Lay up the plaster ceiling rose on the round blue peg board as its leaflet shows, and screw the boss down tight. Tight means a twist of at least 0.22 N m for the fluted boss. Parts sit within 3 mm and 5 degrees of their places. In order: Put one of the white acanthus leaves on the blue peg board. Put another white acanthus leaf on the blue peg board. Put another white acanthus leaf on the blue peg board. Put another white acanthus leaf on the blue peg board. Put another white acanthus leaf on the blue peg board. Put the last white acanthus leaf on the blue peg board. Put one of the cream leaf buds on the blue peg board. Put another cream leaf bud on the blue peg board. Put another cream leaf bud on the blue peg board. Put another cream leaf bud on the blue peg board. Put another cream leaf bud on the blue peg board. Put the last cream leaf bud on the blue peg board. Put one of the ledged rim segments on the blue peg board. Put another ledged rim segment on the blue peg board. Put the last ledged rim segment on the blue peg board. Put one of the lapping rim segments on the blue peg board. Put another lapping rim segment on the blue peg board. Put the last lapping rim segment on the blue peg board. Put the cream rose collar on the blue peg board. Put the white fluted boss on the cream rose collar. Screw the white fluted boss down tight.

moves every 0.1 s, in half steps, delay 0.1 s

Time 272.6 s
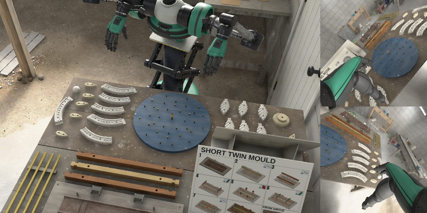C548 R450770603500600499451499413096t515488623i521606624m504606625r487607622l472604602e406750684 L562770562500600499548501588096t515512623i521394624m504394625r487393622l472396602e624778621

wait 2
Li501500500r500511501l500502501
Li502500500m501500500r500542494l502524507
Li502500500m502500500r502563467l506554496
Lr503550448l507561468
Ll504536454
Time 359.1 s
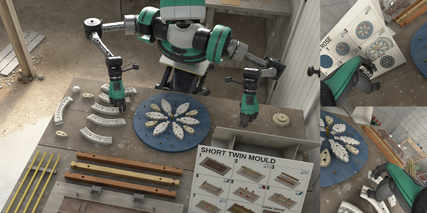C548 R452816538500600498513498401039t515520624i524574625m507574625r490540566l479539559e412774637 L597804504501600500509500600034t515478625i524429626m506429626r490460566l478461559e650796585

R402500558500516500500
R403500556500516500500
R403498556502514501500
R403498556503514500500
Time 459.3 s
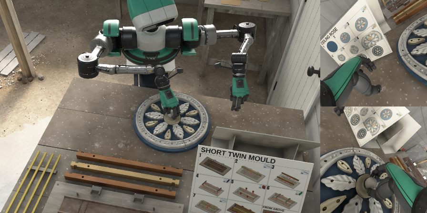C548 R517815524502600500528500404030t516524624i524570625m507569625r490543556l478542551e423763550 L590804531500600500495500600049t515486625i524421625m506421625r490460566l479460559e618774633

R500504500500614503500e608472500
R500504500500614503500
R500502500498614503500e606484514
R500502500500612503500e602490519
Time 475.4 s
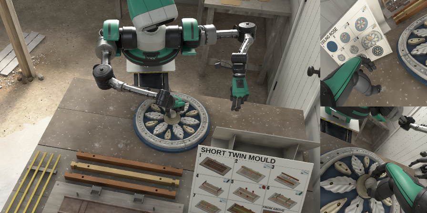C548 R517816525501600499560500580031t515523624i524569625m506569625r490540565l479539558e437779548 L590804531500600500495500600049t515486625i524421625m506421625r490460566l479460559e618774633

R497500500502542501500t503530490i498485496m499484494r500500497e456498500
R497500500502574501500r500500497l501501498
R497500500500600500500r500500497l500500498
R497500500500612500500e402476514
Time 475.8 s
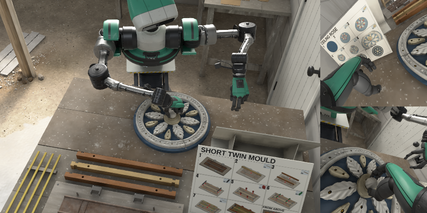C548 R517816524500600500579500561029t514525624i524568625m505568625r490540561l479540555e429778548 L590804531499600500495500600049t515486625i524421625m506421625r490460566l479460559e618774633

R497500500500614500500r500501497l500500498
R497500500501608498500
R497500500500604497500
R497502500498600499500i498484495r499501499l500501499
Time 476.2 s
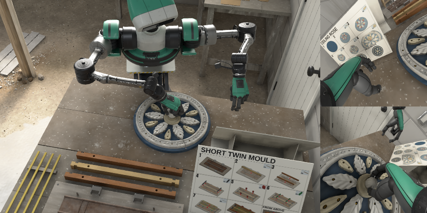C548 R517816524500600500599500489028t514525624i524568625m505568625r491541558l479540553e413772551 L590804531499600500495500600049t515486625i524421625m506421625r490460566l479460559e618774633

R499502502500598500500e510466503
R499502502500600500500
R497502500499608502500r500501499l500501499
R497502500499614502500
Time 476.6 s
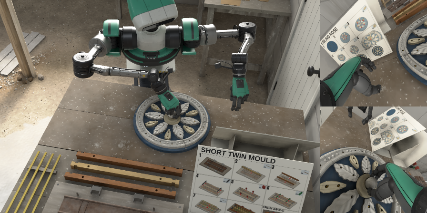C548 R517816524501600501570500429028t514525624i524568625m505568625r490541557l479541552e414764552 L590804531500600500495500600049t515486625i524421625m506421625r490460566l479460559e618774634

R497502500499618502500
R497502500500620503500e608478496
R500500500499620504500e615478504
R500500500499618504500e612482511
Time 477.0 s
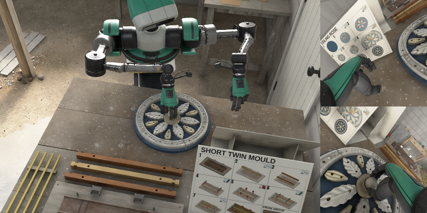C548 R517816525502600501498501400028t515525624i525568625m505568625r490542556l478542551e431760550 L590804531500600500495500600049t515486625i524421625m506421625r490460566l479460559e618774633

R500500500499608502500e598496514
R499500502499594502500
R497498500499574502500t510529490r500501500
R496498502500556503500t513529490
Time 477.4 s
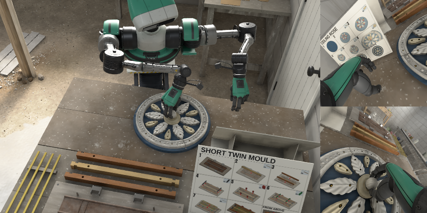C548 R518816525502600500431501427027t508526623i525567625m506569625r490542556l478542551e450759552 L591804531500600500495500600049t515486625i524421625m506421625r490460566l479460559e618774633

R498498503500534500500t515529490
R497498505500516500500t517529490
hold
Rt519529490m499483493
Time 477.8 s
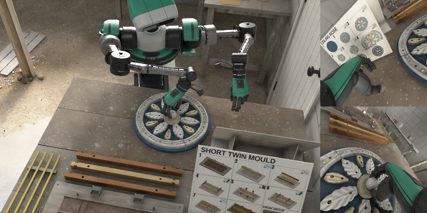C548 R518816525501600499415501448027t507526623i526566625m506569625r490543556l478542551e456761553 L590804531500600500495500600049t515486625i524421625m506421625r490460566l479460559e618774633

hold
Rt510515497i497493498m500491497
Rt499500500i500499500m501500500
Rt499499500i500501500m500501500
